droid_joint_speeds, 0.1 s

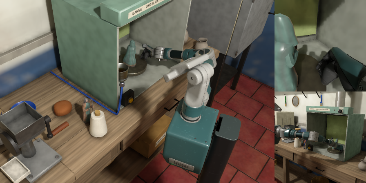R joints 96 89 -119 72 -139 24 -75, 514 -712 34, 55 0 -84, 30 -93 19, 0, tips 21 44 80, 19 40 121, 6 44 74, -10 40 66, -22 39 59. Torso joints 753. Camera -27 810 1183, 26 -70 -67, -92 -38 5

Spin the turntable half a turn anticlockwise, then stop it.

[-0.09, -0.31, -0.04, -0.42, 0.33, -0.14, -0.15, 1.00, 0.000, 0.000, 0.000, 0.000, 0.000, 0.000, 0.000, 0.000, 0.000, 0.000, 0.000, 0.000, 0.000, 0.000, 0.000, 0.000]
